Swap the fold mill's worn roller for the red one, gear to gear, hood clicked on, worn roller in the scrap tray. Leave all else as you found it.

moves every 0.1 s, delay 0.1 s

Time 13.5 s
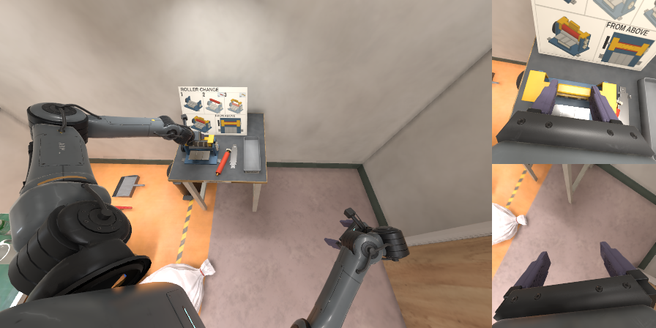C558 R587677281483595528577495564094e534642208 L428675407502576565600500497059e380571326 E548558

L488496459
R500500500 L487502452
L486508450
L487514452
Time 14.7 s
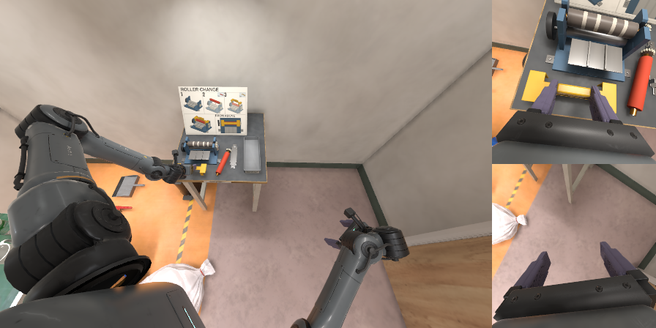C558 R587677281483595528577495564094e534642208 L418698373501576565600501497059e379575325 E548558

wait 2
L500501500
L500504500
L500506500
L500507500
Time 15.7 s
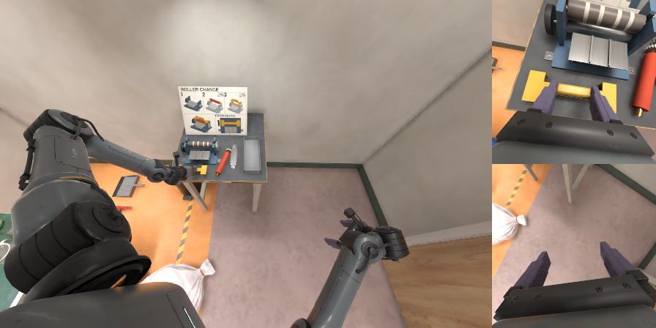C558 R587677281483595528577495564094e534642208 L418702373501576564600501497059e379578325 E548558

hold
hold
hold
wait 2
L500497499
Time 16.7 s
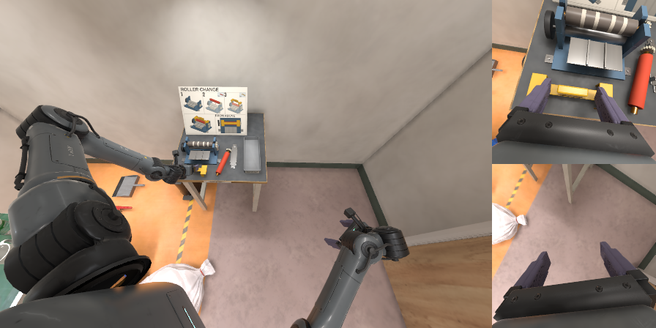C558 R587677281483595528577495564094e534642208 L418696373504576564600503491082e378573324 E548558

L504482513499520504500
L504484518500524506500
L505487521501527506500
L506490522501528506500
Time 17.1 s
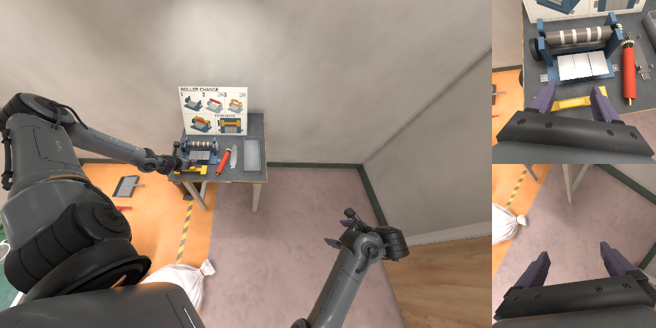C558 R587677281483595528577495564094e534642208 L420689381519577560590511457049e378566324 E548558

L506491522502528506500
L505493521503528506500
L505494522503527506500
L505496522503527505500
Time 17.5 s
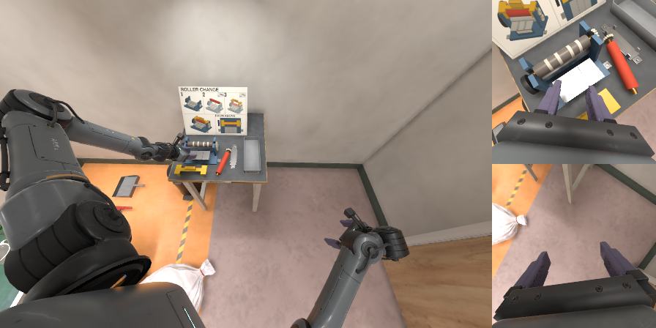C558 R587677281483595528577495564094e534642208 L423686390536578551563521425047e378565324 E548558

L505497523504528504500
L505500522505528504500
L505502522506527504500
L506505522505526503500
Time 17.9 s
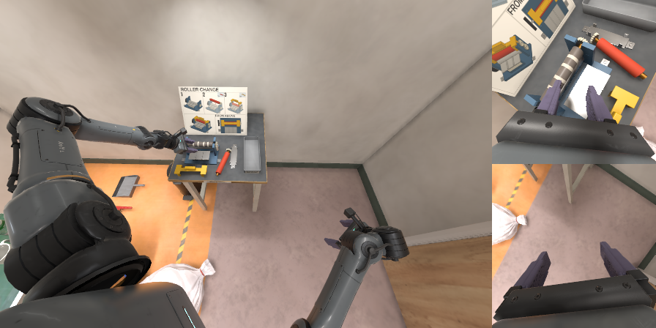C558 R587677281483595528577495564094e534642208 L425686400550577539525530408047e379573325 E548558

L507508522505523502500
L509512519504517502500
L511515514503511501500
L511516510
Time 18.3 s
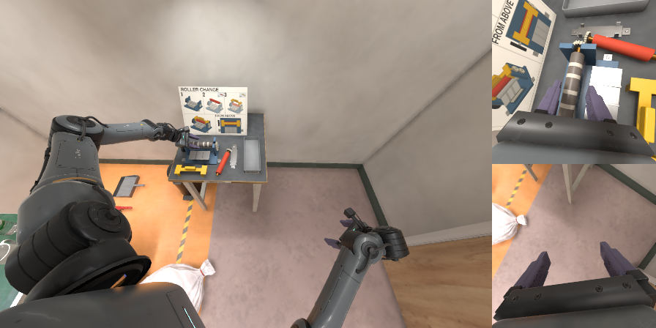C558 R587677281483595528577495564094e534642208 L429691409558577528498536407047e385587327 E548558

L510516507500501500500
L507512504
L503507502500500501460
L501503501501500501460
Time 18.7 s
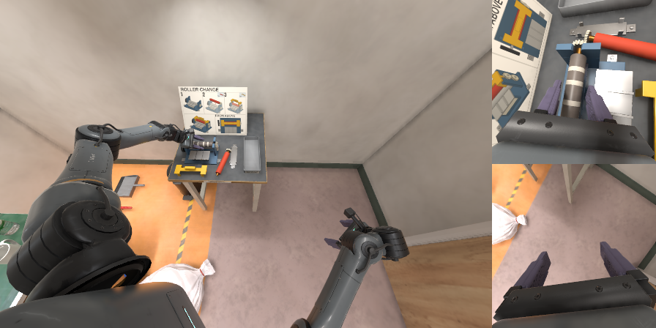C558 R587677281483595528577495564094e534642208 L432696411558577527497536407047e390594328 E548558

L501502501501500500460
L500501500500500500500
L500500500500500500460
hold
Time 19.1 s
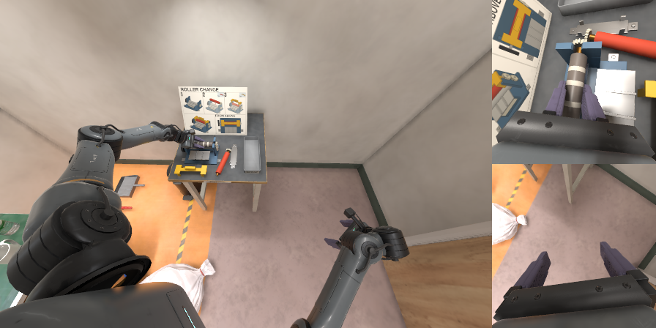C558 R587677281483595528577495564094e534642208 L432696411558576528497536407031e390595328 E548558

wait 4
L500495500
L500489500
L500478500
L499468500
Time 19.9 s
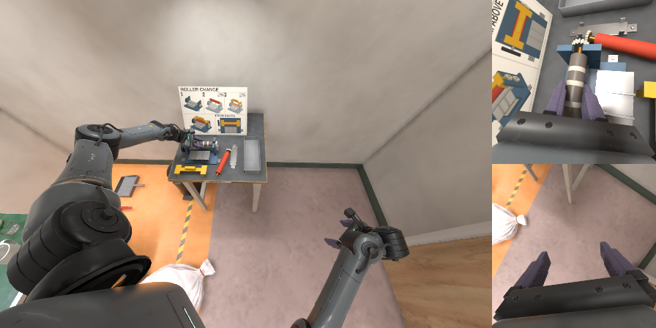C558 R587677281483595528577495564094e534642208 L432693411558577528497536407033e388590328 E548558

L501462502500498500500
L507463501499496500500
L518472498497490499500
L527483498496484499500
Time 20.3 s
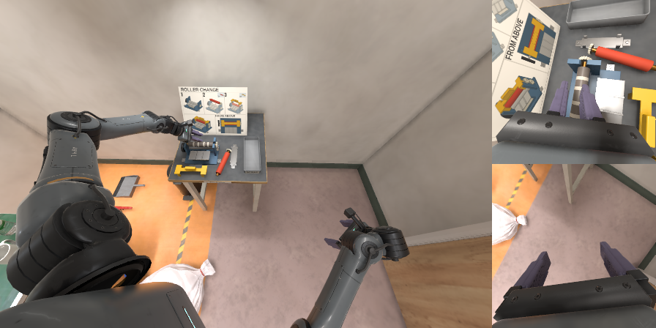C558 R587677281483595528577495564094e534642208 L435678411556577530502535406010e383578327 E548558

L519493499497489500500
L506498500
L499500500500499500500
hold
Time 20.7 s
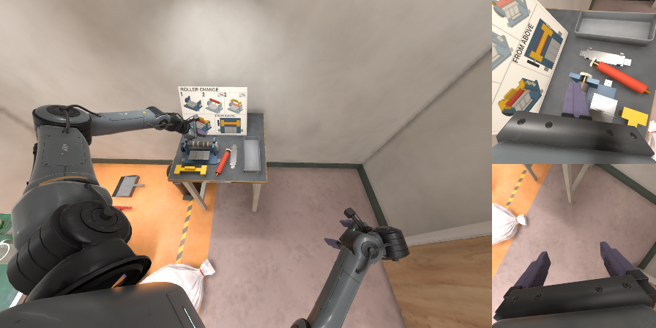C558 R587677281483595528577495564094e534642208 L441675410552578535514532406000e382576327 E548558

hold
L494505499501502500540
L486512497501505500540
L477520494501509500540
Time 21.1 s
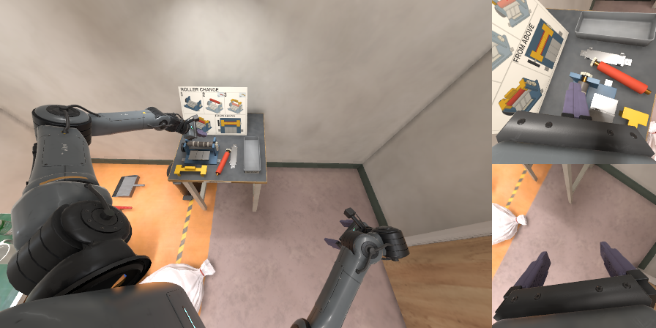C558 R587677281483595528577495564094e534642208 L439676410553578534513533406000e382577327 E548558

L472524493502512500540
L474521494503510500540
L483514497502507499534
L491508499
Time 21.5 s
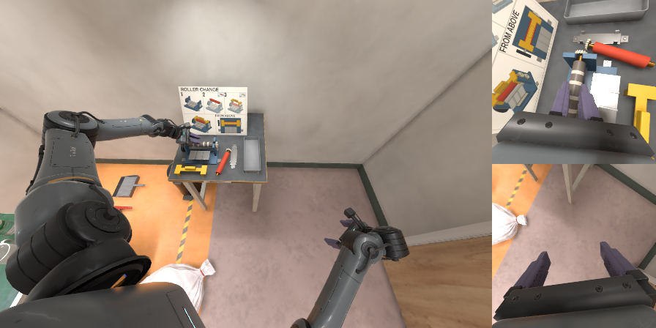C558 R587677281483595528577495564094e534642208 L428685408558577528499536407035e383582327 E548558

hold
hold
L500500500
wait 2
L502503501
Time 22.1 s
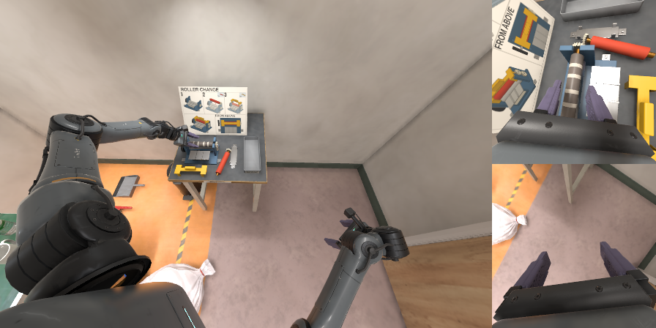C558 R587677281483595528577495564094e534642208 L427687407558576528498536407047e383583327 E548558

L504506502
L507510504
L509514505
L510516506
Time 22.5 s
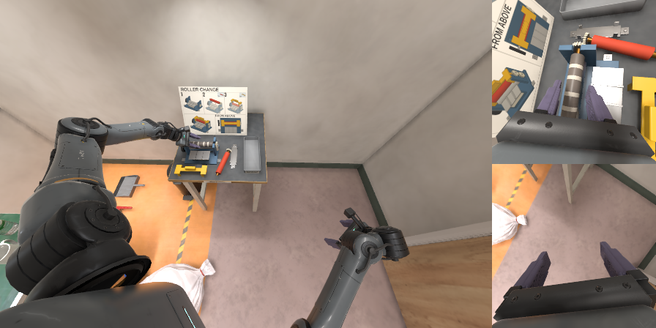C558 R587677281483595528577495564094e534642208 L430691409559576528498536407047e386588328 E548558

L509514505
L506510504
L503506502500500501460
L501503501500500501460
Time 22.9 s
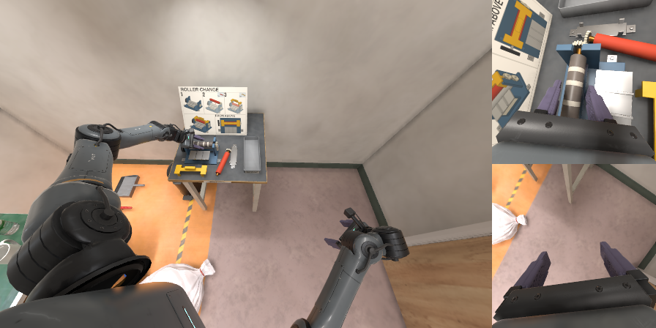C558 R587677281483595528577495564094e534642208 L432696411558577527497536407047e390594329 E548558

L501501501500500500460
L500501500
hold
L500500500500500500467
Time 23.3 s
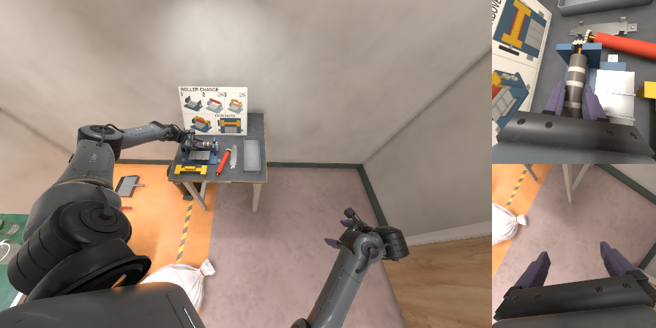C558 R587677281483595528577495564094e534642208 L433696411558577527497536407031e391594329 E548558

hold
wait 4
L500496500
L500490500
L500478500
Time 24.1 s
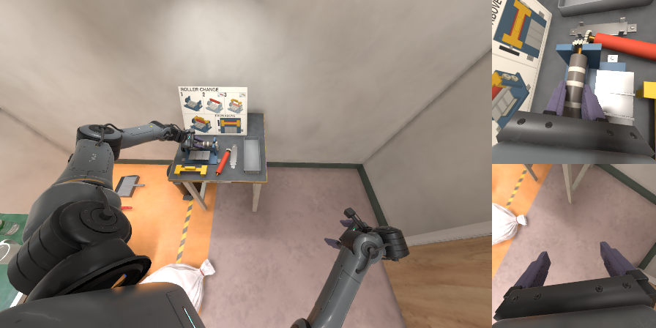C558 R587677281483595528577495564094e534642208 L433694411558577527497535407031e390593329 E548558

L499468500
L501462500500499500500
L506462501499496500500
L518470500498489499500
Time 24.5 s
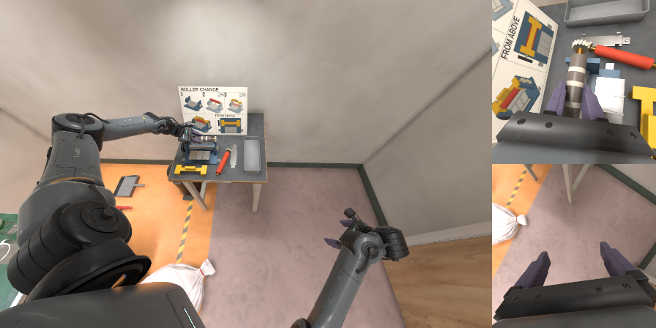C558 R587677281483595528577495564094e534642208 L434679411557577529500535406031e383580328 E548558

L529482498496483499500
L538493497495477499500
L543498498494474498500
L545501497494473497500
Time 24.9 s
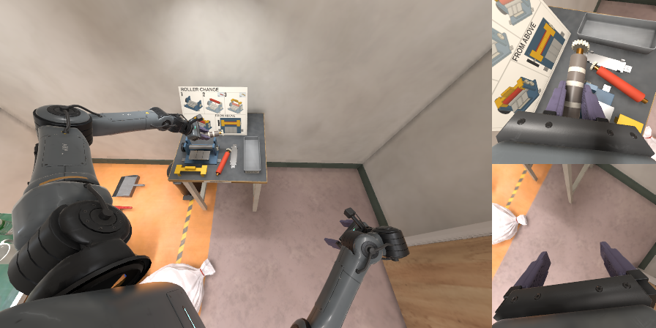C558 R587677281483595528577495564094e534642208 L449675410547579540531528409031e383578328 E548558

L545501497495472497500
L544502496495472497500
L544501496495472496500
L545501496495472495500
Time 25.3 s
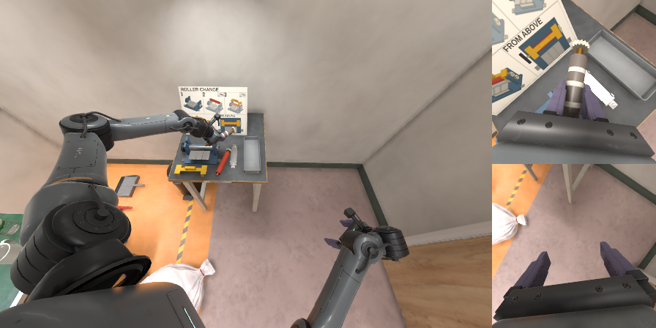C558 R587677281483595528577495564094e534642208 L468676408531581551568518429031e392588331 E548558

L544502496496473495500
L544503496497473495500
L545503496497472494500
L544506495498473494500
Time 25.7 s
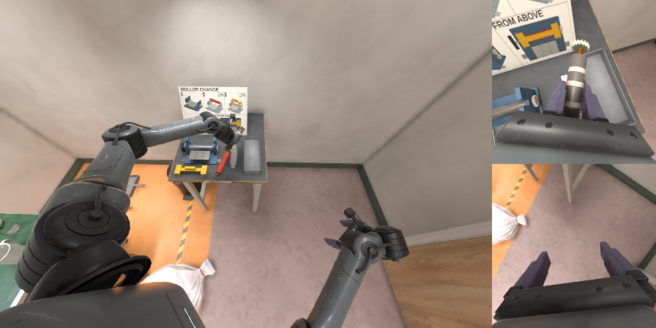C558 R587677281483595528577495564094e534642208 L488677406515582556593508463031e410602334 E548558

L542509495499475495500
L537514495499479496500
L530515496499484496500
L520513497500490498500
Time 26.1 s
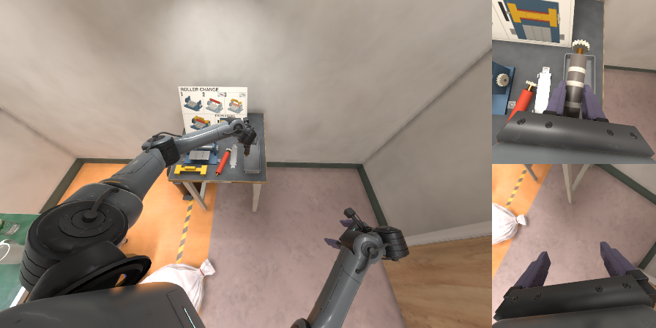C558 R587677281483595528577495564094e534642208 L504683404503582557600501494031e431612333 E548558

L511509499501494499500
L504505500
L501501500
hold
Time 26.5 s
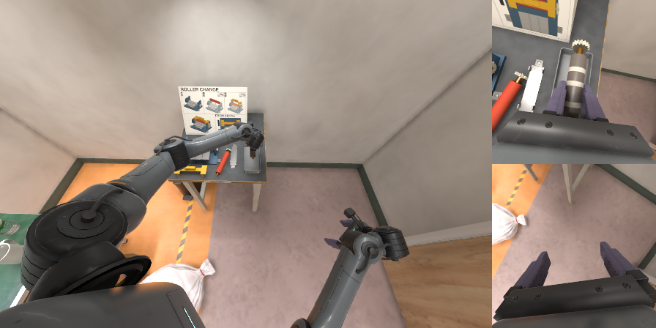C558 R587677281483595528577495564094e534642208 L507685403500582558600500500031e436614332 E548558

hold
L500505500
L500513501
L500523501
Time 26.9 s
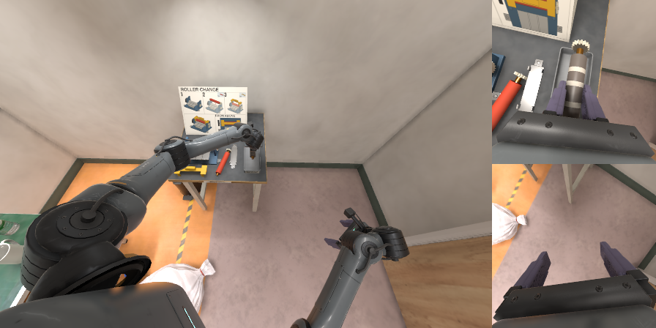C558 R587677281483595528577495564094e534642208 L507688403500582558600500499031e436614332 E548558

L500531500
L500535500
L499535500
L500528500
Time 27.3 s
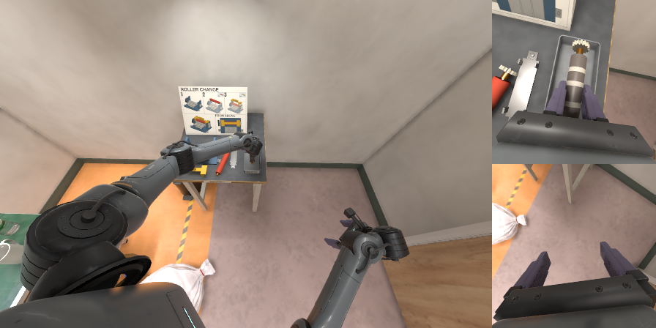C558 R587677281483595528577495564094e534642208 L507703404500582557600500499031e441618329 E548558

L500520500500500500512
L500511500
L500505500
hold
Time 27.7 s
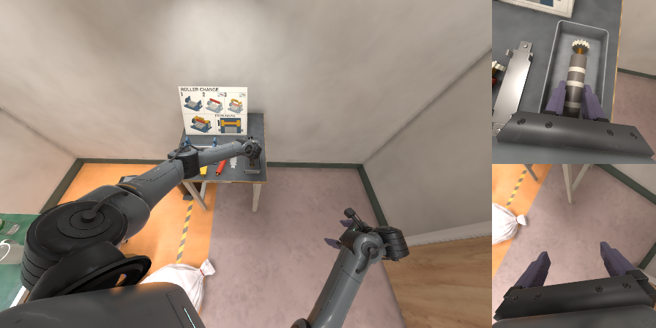C558 R587677281483595528577495564094e534642208 L507709404500582557600500500043e445619328 E548558

hold
hold
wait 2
L500496499
L500491498
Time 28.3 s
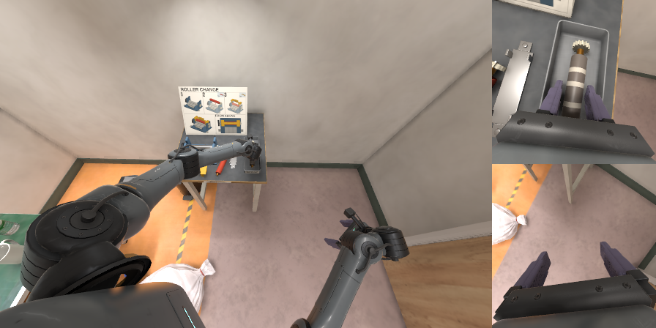C558 R587677281483595528577495564094e534642208 L507709404500582557600500499043e444619328 E548558

L499484498
L496479496500501500500
L486477492500503500500
L475480487500506501504
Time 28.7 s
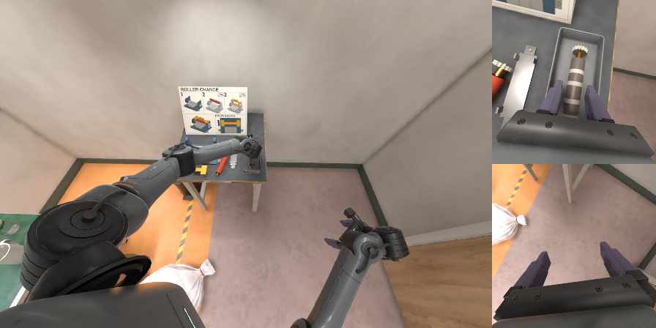C558 R587677281483595528577495564094e534642208 L506701402501582558600500498043e435617330 E548558

L461486483500508502500
L452492479500510502500
L446497478500511502500
L445500477499511502500
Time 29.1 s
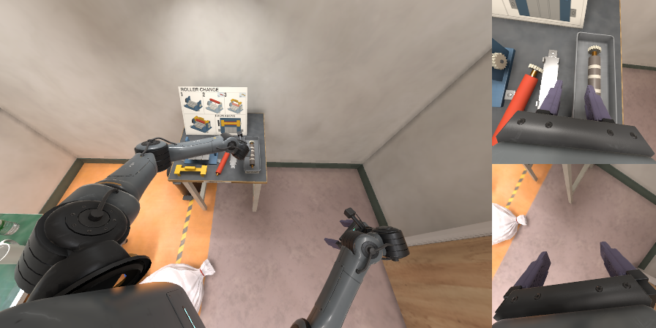C558 R587677281483595528577495564094e534642208 L488695394506581558599503485044e410609331 E548558

L448502478499511501500
L455502481500509501500
L467502486500507501500
L480502491500504500500
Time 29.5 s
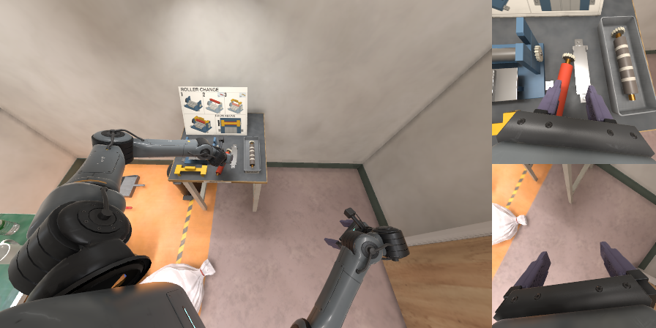C558 R586677281483595528577495564094e534642208 L467696385513582556596505471047e392596329 E548558

L491501496500502500500
hold
L500500500
hold
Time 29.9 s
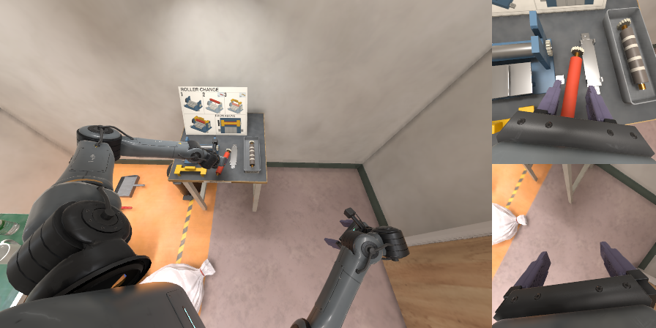C558 R587677281483595528577495564094e534642208 L463696384514582556595505468047e390594329 E548558

L499501500
L500504501
L500509503499500498500
L500517504499500497500
